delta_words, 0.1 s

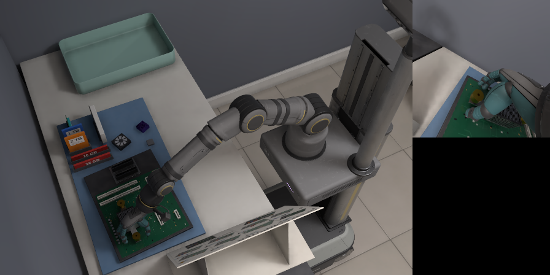R -238 1333 588, 6 97 -23, -96 -1 -27, 56, tips 12 5 104, 20 73 105, 6 74 105. Base. Camera 1398, -2 81 58, 100 2 0

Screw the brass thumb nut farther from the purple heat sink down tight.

R left 2 near 1 tipaway 2 tipleft 4 open 1t500500500i500500500m500500500
